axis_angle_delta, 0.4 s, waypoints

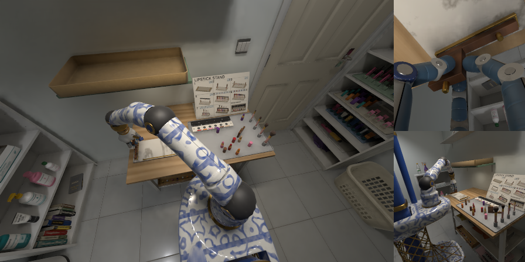R 497 436 74, 7 5 -100, -51 86 1, 10, tips 0 -14 145, 11 7 145, -11 6 146. Base. Head -11 54. Camera 12 137 771, 58 -12 -80, -20 -98 0

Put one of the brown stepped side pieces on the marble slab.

position: -0.1 0.0 -0.9; rotation: -0.57 0.77 0.29 0.1; gripper: 0.0; thumb: -0.1 0.9 -0.5; index: -0.4 -0.3 -0.2; middle: 0.8 -1.0 -0.6
base: 0.0 0.0 0.0
head: 0.1 0.0
